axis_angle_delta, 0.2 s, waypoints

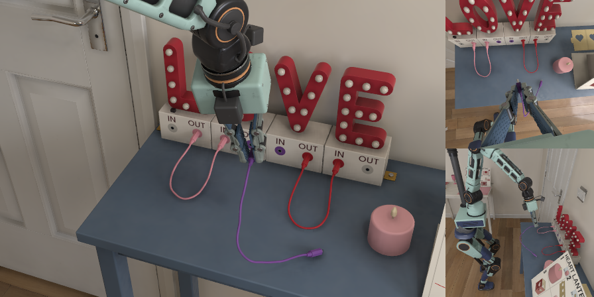R 459 -263 207, 29 -10 -95, 5 -99 12, 11. Camera -287 -421 817, 75 20 -62, 24 -97 -3

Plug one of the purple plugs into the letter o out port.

position: 4.5 3.0 -2.7; rotation: 0.43 -0.10 -0.90 7.5; gripper: 0.1
